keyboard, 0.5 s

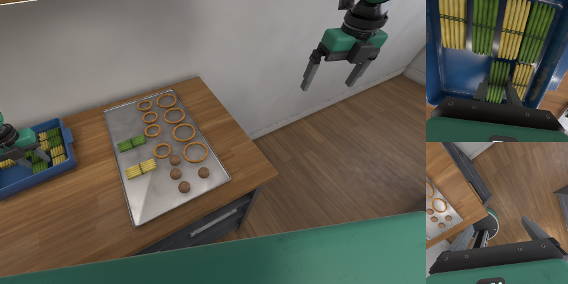R 288 290 405, 0 100 0, 99 0 14, 110. L -587 552 335, 1 100 0, 83 -1 56, 38. Base. Camera 587, 0 80 60, 100 0 0

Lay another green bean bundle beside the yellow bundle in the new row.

L> f9 s1 z15
